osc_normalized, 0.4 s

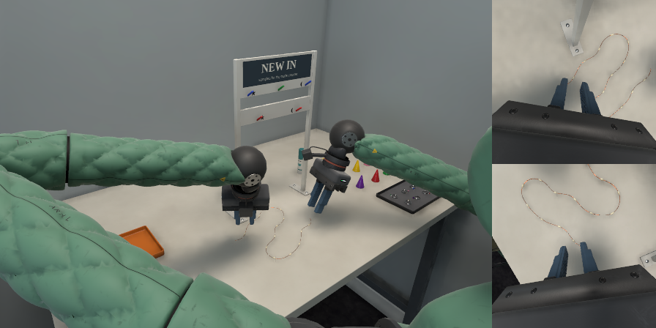R 660 138 61, -14 32 -94, 92 40 0, 25. L 586 331 61, 38 4 -93, 9 -100 -1, 25. Camera -135 290 570, 90 5 -43, 5 -100 0

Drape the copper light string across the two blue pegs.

[-0.047, 0.071, -0.235, 0.000, 0.000, 0.000, 0.55, 0.082, 0.000, -0.240, 0.000, 0.000, 0.000, 0.54]
